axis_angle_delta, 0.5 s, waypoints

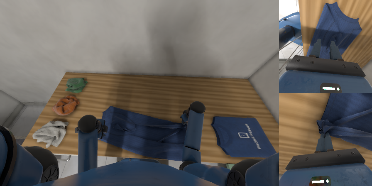R 421 -305 863, 0 1 -100, -37 93 0, 4. L 297 230 966, 15 0 -99, 99 0 15, 32. Base. Head 3 54. Camera 103 4 1651, 58 3 -81, 5 -100 0

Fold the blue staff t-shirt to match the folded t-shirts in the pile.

right position: 0.7 -0.6 1.6; rotation: 0.00 0.00 -1.00 20.3; gripper: 0.3
left position: 0.0 0.0 0.0
base: 0.0 0.0 0.0
head: -0.1 0.0
